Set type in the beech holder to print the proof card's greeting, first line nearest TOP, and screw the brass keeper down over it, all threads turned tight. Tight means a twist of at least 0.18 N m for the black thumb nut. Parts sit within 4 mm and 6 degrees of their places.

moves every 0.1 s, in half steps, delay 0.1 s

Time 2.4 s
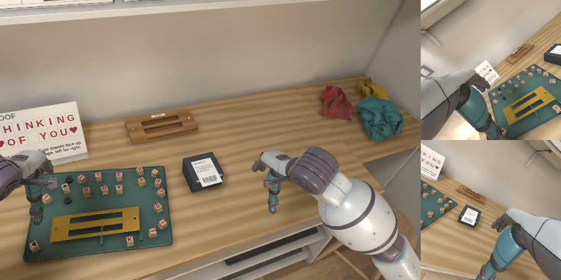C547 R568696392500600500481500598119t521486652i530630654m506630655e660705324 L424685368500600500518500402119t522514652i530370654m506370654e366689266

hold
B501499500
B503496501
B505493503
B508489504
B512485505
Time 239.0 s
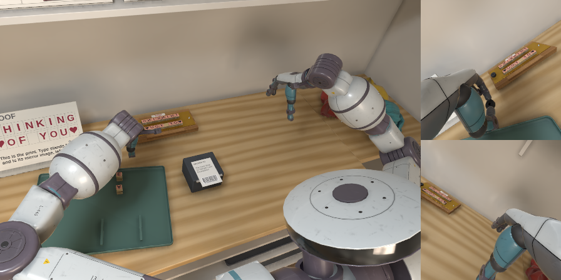C547 R594695487500600500461500592119t521486652i530630654m506630655e698704440 L462740459501600499537499407009t525464633i527424635m509445579e425678328

L594500601501466502500e564488642
L594504599501466502500e575494642
L594502599501466502500e587492640
L595502598501466502500e598494635
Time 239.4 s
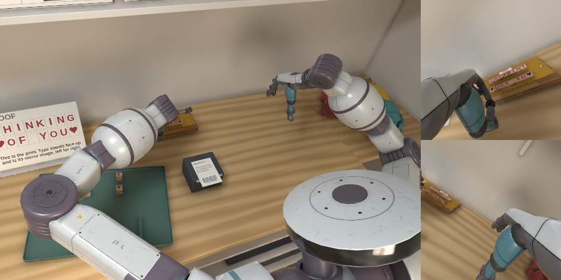C547 R594696487500600500461500592119t521486652i530630654m506630655e698705440 L481740479501600499558499419009t525464633i527424635m509445579e437676357

L593502597501466502500e605500627
L588502592501468502500e612502619
L582506584499470503500e611508603
L564516566501476502500e592512577
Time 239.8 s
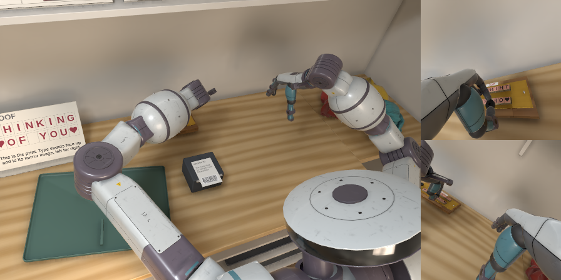C547 R594696487500600500461500592119t521486652i530630654m506630655e698705440 L500740499501600499576499435009t525464633i527424635m509445579e458676383

L545532545501484502500
L521534525501492502500
L510526511501496502500
L502512504
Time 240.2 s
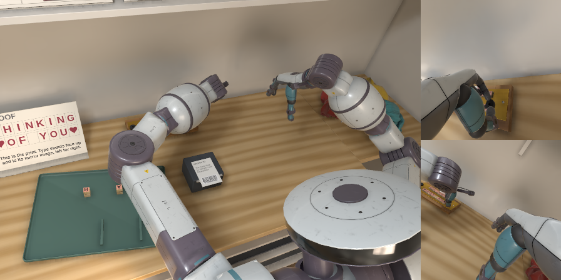C547 R594696487500600500461500592119t521486652i530630654m506630655e698705440 L510745510501600499584499445009t525464633i527424635m509445579e473679396

L500504500t500497499i501506497m500499499
hold
hold
hold
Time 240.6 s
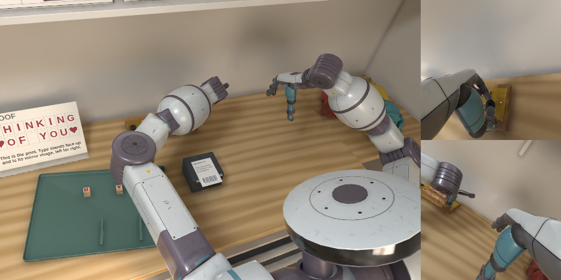C547 R594696487500600500461500592119t521486652i530630654m506630655e698705440 L511747510500600500584500446009t525464633i527424635m509444579e474680396

L504502512
L509502522
L512506525
L511510522
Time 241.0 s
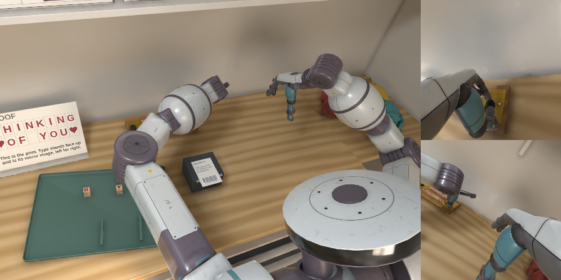C547 R594696487500600500461500592119t521486652i530630654m506630655e698705440 L511747512500600500584500446010t525464633i527424635m509444578e476681398

L505512515502500499500
L503508510
L500506504
L501506502
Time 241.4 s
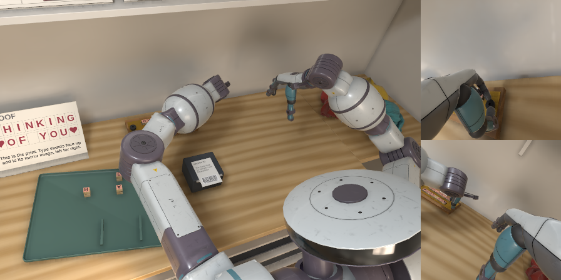C547 R594696487500600500461500592119t521486652i530630654m506630655e698705440 L513749516500600500584499446010t525464633i527424635m509444578e479683400

L502506499
L500504500
L500504500
L500504500
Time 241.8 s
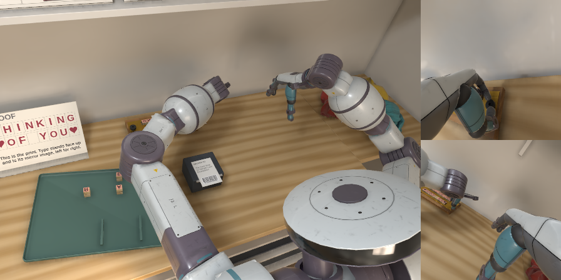C547 R594696487500600500461500592119t521486652i530630654m506630655e698705440 L513750516500600500584500445010t525464633i527424635m509444578e479683400

L500504500
hold
L500502500
hold
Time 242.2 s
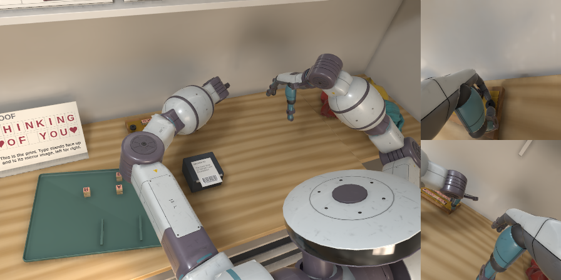C547 R594696487500600500461500592119t521486652i530630654m506630655e698705440 L513751516500600500584500446010t525464633i527424635m509444578e479684400

L500500500500508500500e494492496
L500500500500520500500
L500500500500530500500
L501500502500536500500
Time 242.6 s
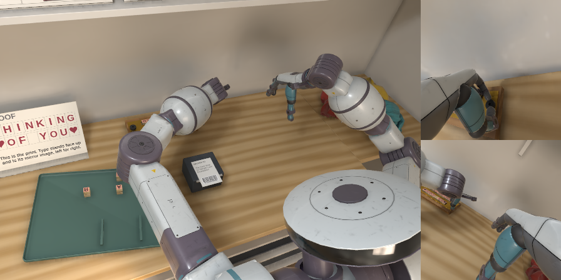C547 R594696487500600500461500592119t521486652i530630654m506630655e698705440 L513751516500600500579500438010t525464633i527424635m509444578e477683399

L501500502500540500500
L501500502500540500500e470498479
L500500500499540498500
L500500500501540497500
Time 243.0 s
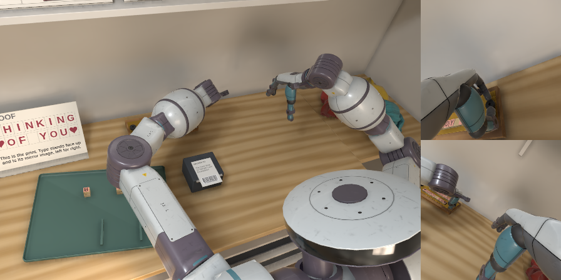C547 R594696487500600500461500592119t521486652i530630654m506630655e698705440 L513751516499600499559500419010t525464633i527424635m509444578e471683395

L500500500501540497500
L501500502502540499500e476502483
L501502502500540500500
L500500500500540500500
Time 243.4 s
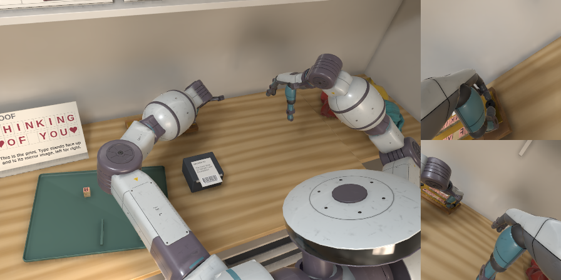C547 R594696487500600500461500592119t521486652i530630654m506630655e698705440 L513751517500600500533500406009t525464633i527424635m509444578e466684391

L500500500499538498500
L500500500501538497500
L500500500502540499500
L500500500500540500500
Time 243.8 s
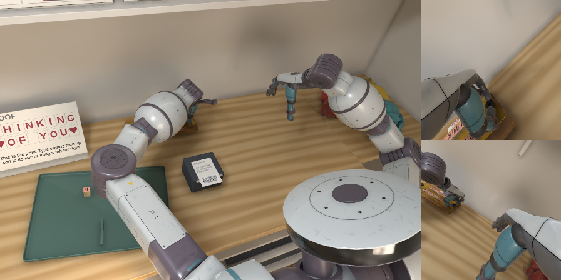C547 R594696487500600500461500592119t521486652i530630654m506630655e698705440 L513751517500600500505500400010t525464633i527424635m509444578e462686388

L501500502500538500500e496510496
L501500502501534497500
L500500500501522497500
hold
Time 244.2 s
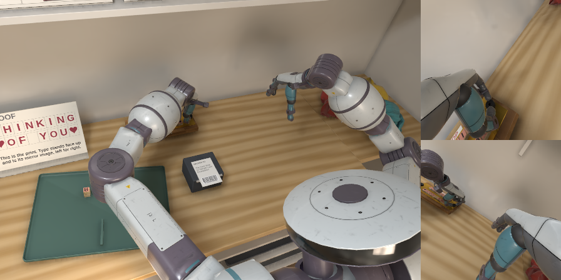C547 R594696487500600500461500592119t521486652i530630654m506630655e698705440 L513751517500600500479500402009t525464633i527424635m509444578e461689387

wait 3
Lt500498500i501503499
Lt499500500i500501500
Lt500501500i500499500
hold
Lt500501500i500499500
Lt500502500i500499500
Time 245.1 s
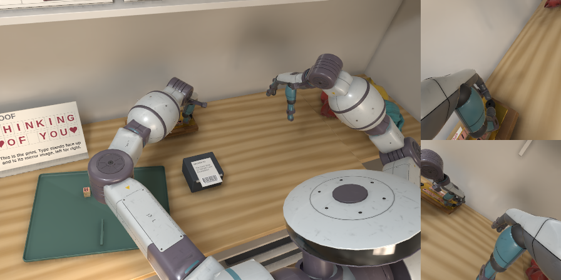C547 R594696487500600500461500592119t521486652i530630654m506630655e698705440 L513751517501600500478500402011t525465633i527423635m509444578e461689387

Lt500506500i499494500m500500501
Lt500507500i499491499m500501506
Lt500503500m500500507
Lt499499500i499497500m500500507
L500498500m500500507
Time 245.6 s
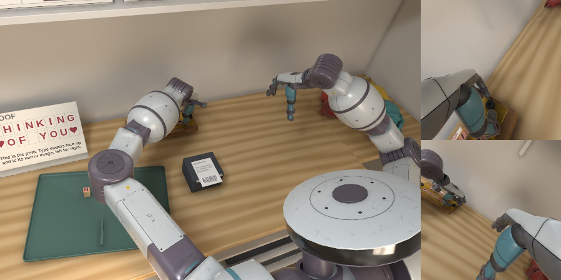C547 R594696487500600500461500592119t521486652i530630654m506630655e698705440 L513751517501600500478500402022t525472633i526415635m509445583e461690387

L500496500m500501506
L500488500m500501505
L500480500
L500468500
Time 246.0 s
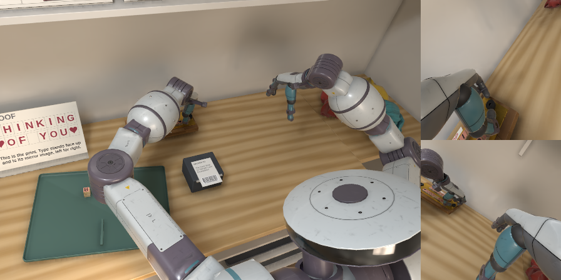C547 R594696487500600500461500592119t521486652i530630654m506630655e698705440 L513750517501600500478500402019t524470633i525414635m509445591e461689387

L500462500m500500501
L500460500e501474502
L502468499498500501500
L502478499
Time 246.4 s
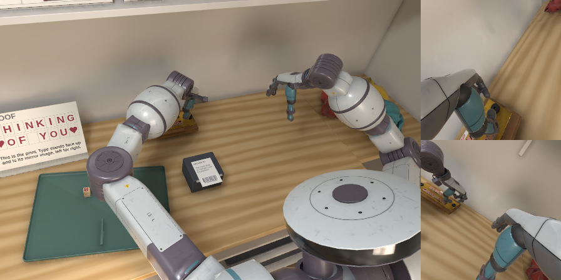C547 R594696487500600500461500592119t521486652i530630654m506630655e698705440 L513743517500600500478500402019t524469633i525414635m509445593e461686387

hold
hold
hold
hold
